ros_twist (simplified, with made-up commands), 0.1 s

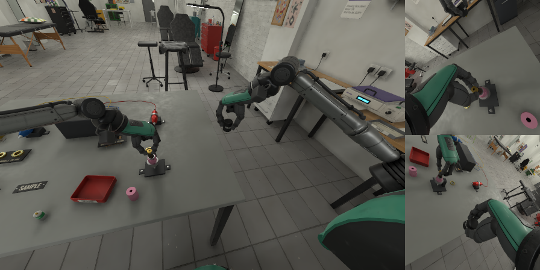R 480 -254 996, 0 -1 -100, 82 58 0, 23, tips 16 27 124, 24 65 125, 6 65 125, -10 43 56, -22 42 51. L 527 17 899, -1 0 -100, -23 97 0, 9, tips 15 -32 124, 24 -55 126, 7 -57 125, -10 -40 62, -21 -39 56. Base. Head -20 34. Camera 144 -30 1291, 69 -28 -67, -33 -94 5

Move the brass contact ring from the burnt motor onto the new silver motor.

right_twist: {linear: {x: 0.000, y: 0.000, z: 0.000}, angular: {x: 0.00, y: 0.00, z: 0.00}}
right_gripper: {position: 0.008}
right_thumb: {thumb_x: 0.000, thumb_y: 0.000, thumb_z: 0.000}
right_index: {index_x: 0.000, index_y: 0.000, index_z: 0.000}
right_middle: {middle_x: 0.000, middle_y: 0.000, middle_z: 0.000}
right_ring: {ring_x: 0.000, ring_y: 0.000, ring_z: 0.000}
right_little: {little_x: 0.000, little_y: 0.000, little_z: 0.000}
left_twist: {linear: {x: -0.020, y: 0.069, z: 0.087}, angular: {x: 0.00, y: 0.01, z: 0.09}}
left_gripper: {position: 0.000}
left_thumb: {thumb_x: 0.000, thumb_y: 0.000, thumb_z: 0.000}
left_index: {index_x: 0.000, index_y: 0.000, index_z: 0.000}
left_middle: {middle_x: 0.000, middle_y: 0.000, middle_z: 0.000}
left_ring: {ring_x: 0.001, ring_y: 0.001, ring_z: -0.016}
left_little: {little_x: 0.000, little_y: 0.000, little_z: 0.000}
cmd_vel: {linear: {x: 0.000, y: 0.000}, angular: {z: 0.00}}
head: {pan: 0.00, tilt: 0.00}
